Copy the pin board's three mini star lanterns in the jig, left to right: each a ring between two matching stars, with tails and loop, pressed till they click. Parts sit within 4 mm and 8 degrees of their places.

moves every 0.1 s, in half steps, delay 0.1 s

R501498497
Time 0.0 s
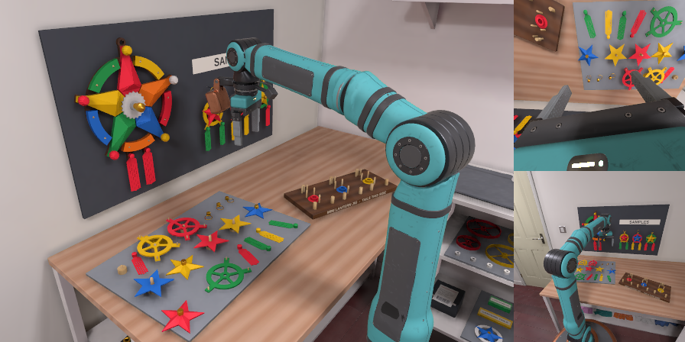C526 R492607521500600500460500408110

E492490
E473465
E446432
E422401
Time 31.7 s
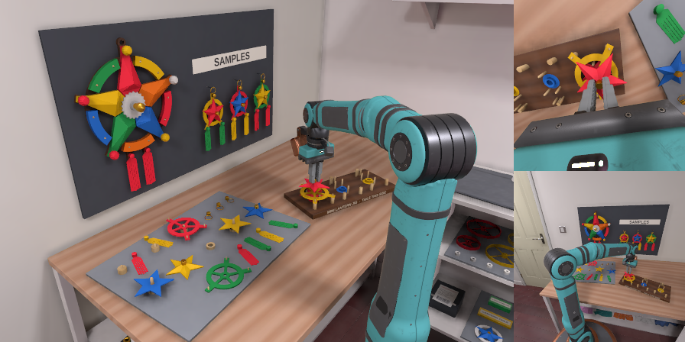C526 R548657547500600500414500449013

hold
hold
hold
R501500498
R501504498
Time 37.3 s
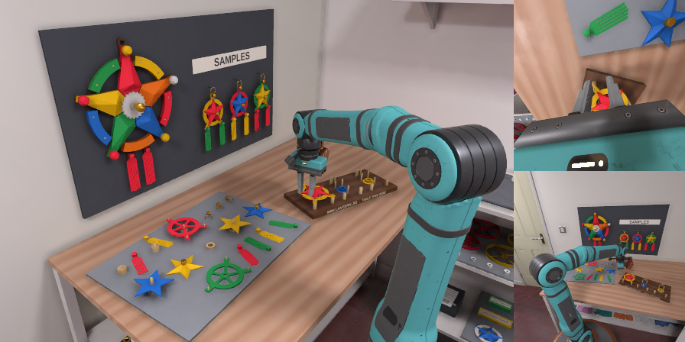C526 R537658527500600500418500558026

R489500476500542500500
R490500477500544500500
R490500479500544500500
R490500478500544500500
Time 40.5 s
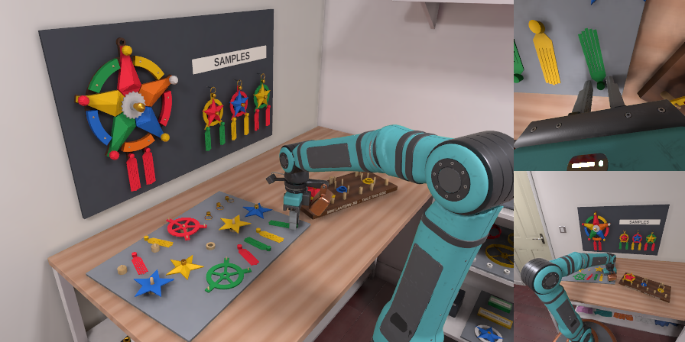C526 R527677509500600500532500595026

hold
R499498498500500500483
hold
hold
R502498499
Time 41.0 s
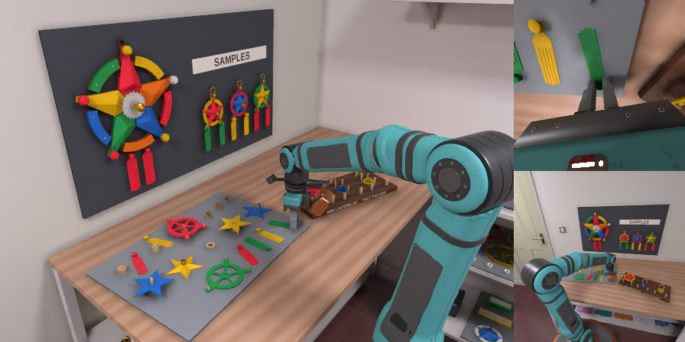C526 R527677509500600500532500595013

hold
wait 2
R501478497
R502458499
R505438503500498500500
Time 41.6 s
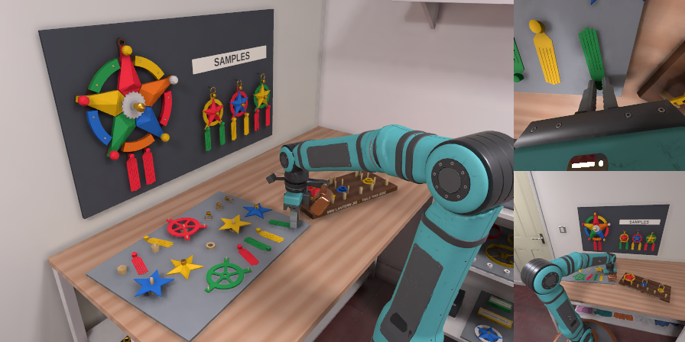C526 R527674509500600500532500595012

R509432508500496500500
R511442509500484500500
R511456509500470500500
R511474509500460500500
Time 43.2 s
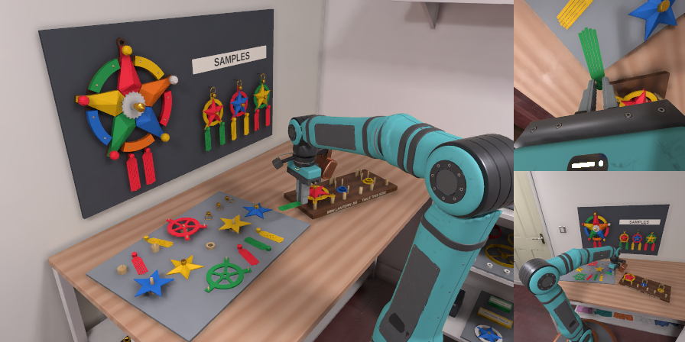C526 R534658517500600500441500581012

R512494511500458500500
R513494510500456500500
R512496511501458501500
R511498509501458501500
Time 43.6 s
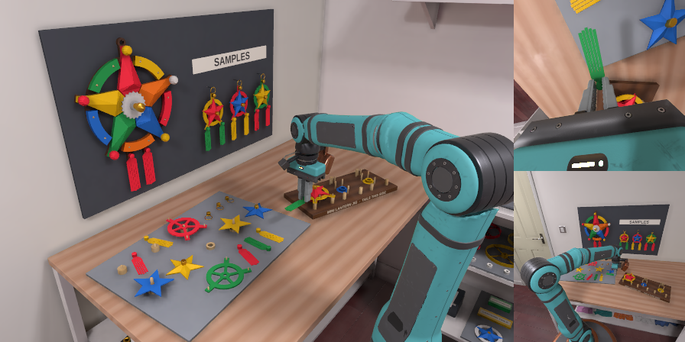C526 R536657519500600500424500565012

R511498509500458500500
R512498509502456499500
R512498511502456499500
R512498509500456500500
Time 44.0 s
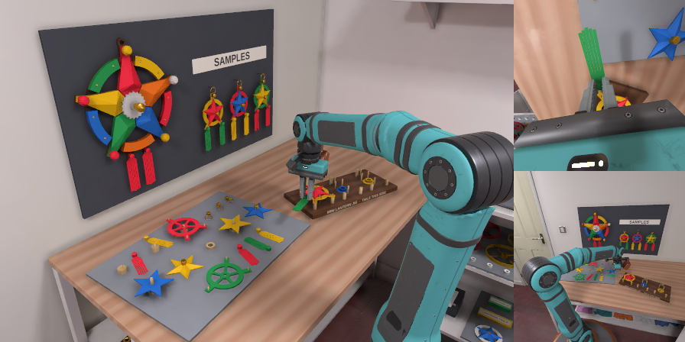C526 R538657521500600500409500541012

R511498510500458500500
R512498510500458500500
R513498509500458500500
R512498510500458500500
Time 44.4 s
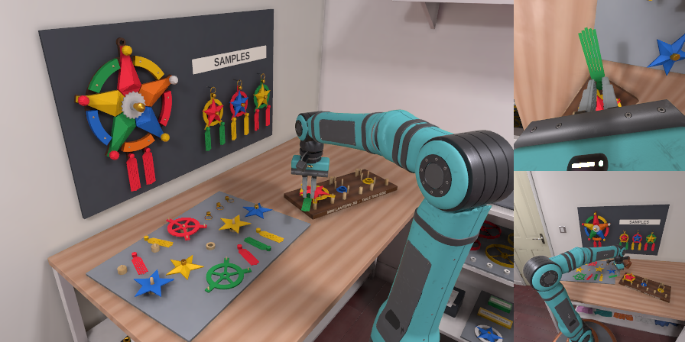C526 R540658523500600500401500512012

R511498508500458500500
R511498509500456500500
R510498510500456500500
R511500511502456500500
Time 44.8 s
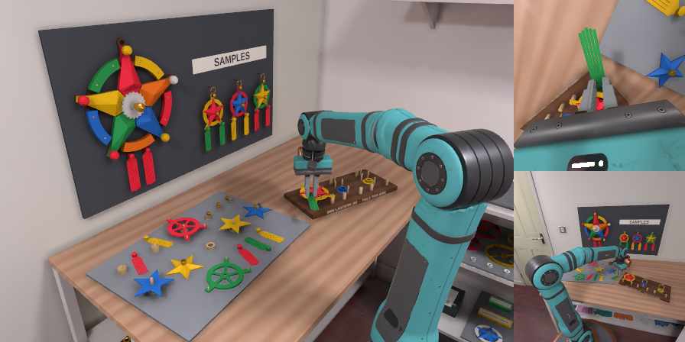C526 R541658525500600500401500487012

R513500510502458500500
R514502511500458500500
R513502512500458500500
R516506516500464500500
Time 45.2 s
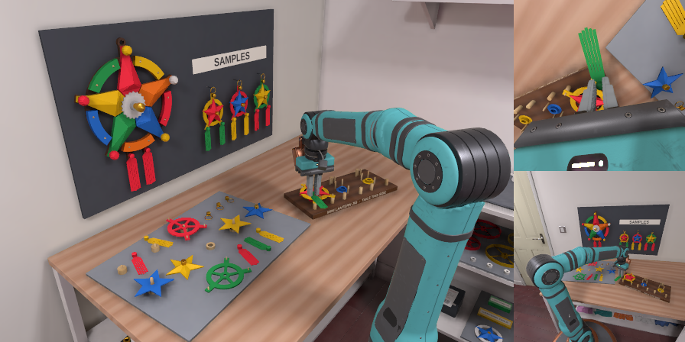C526 R544658527500600500408500461012

R519510517500472500500
R519516516500484500500
R512520511500492500500
R507516504
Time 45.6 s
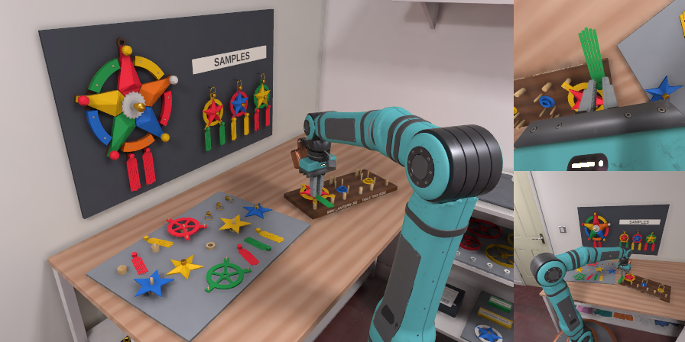C526 R546661530500600500414500449012

hold
hold
hold
R498502499
R498508499
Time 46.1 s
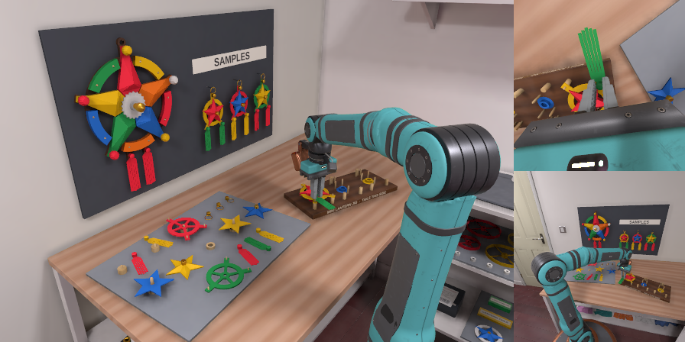C526 R547663531500600500414500449013

R498510499
R501510498
R501510498
R501510498
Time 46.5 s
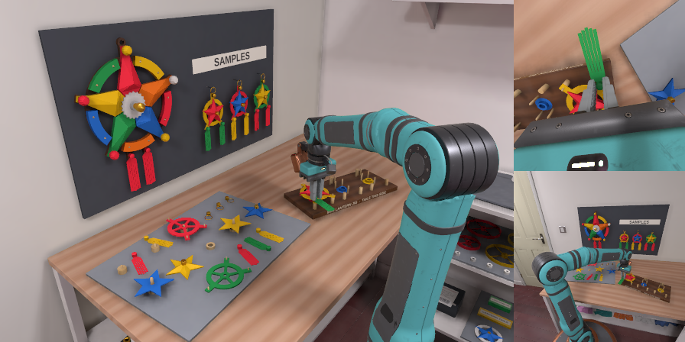C526 R546665531500600500414500449013

R501506498
R501502498
R502500497
hold
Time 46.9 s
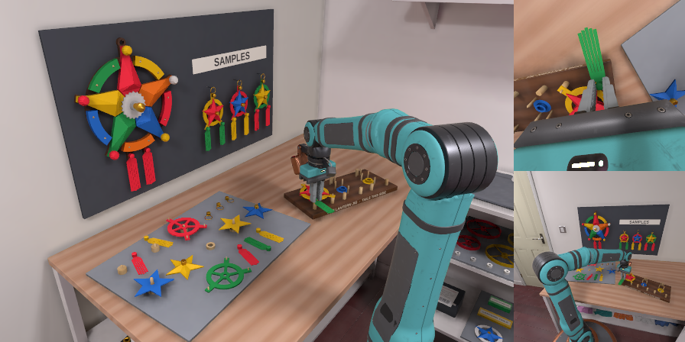C526 R546666531500600500414500449013

hold
hold
R499498497500500500510
R499498497500500500507
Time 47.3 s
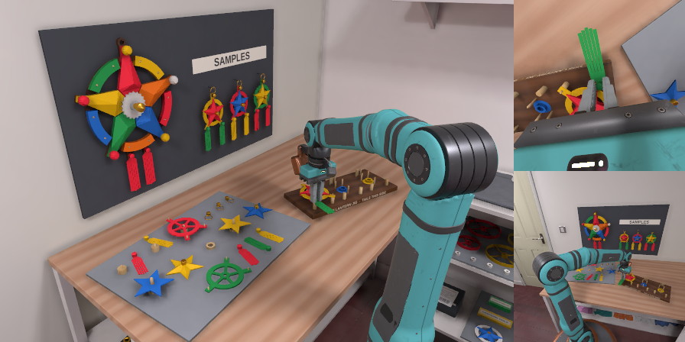C526 R547666531500600500414500449015

R501496498
R501482498
R501470498
R499474502
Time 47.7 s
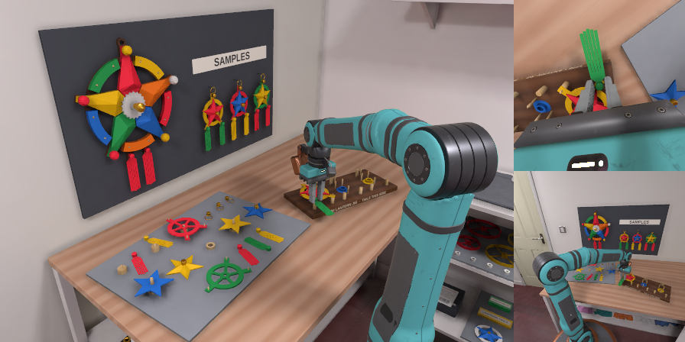C526 R546665531500600500414500449020

R498490503
R498500503
hold
hold
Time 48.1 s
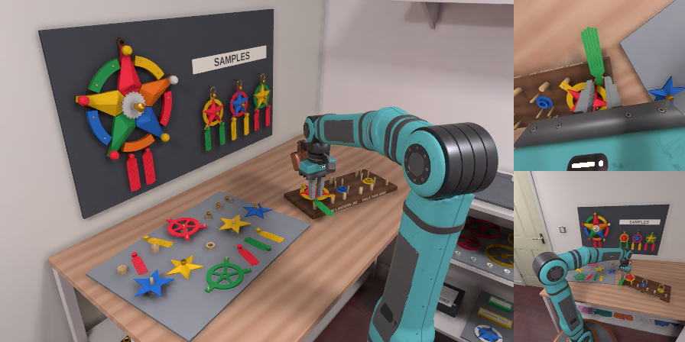C526 R546663532500600500414500449020

R501496498502500501480
hold
hold
hold
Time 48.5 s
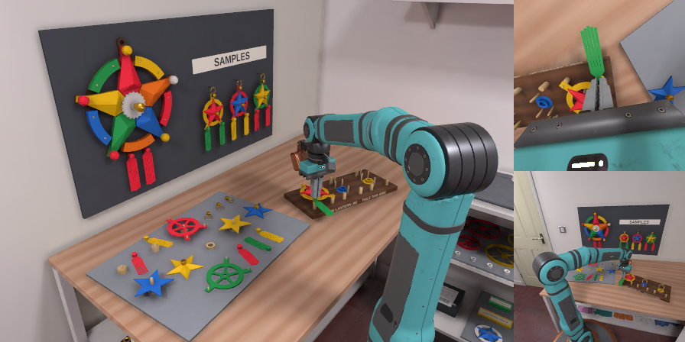C526 R546663532500600500414500449000

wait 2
R501510498
R499522497
R499532497
R501536498
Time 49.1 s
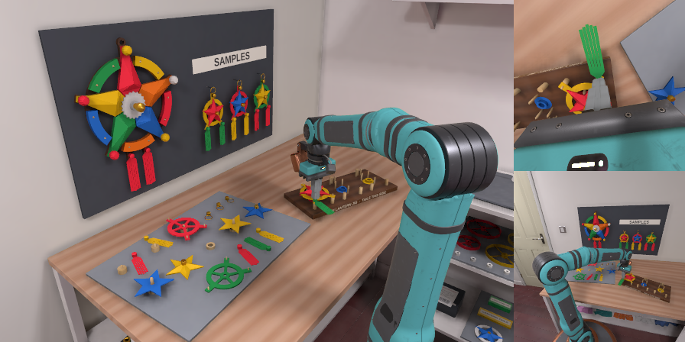C526 R546665532500600501414500449000

R501536498
hold
hold
R499518497
R499498495498500499526
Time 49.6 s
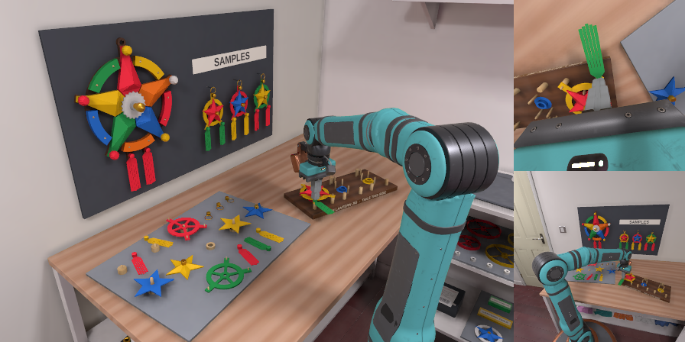C526 R546665532500600501414500449000

R486476480498502499500
R473456463499506502500
R466456452499518502500
R466470450500530500500
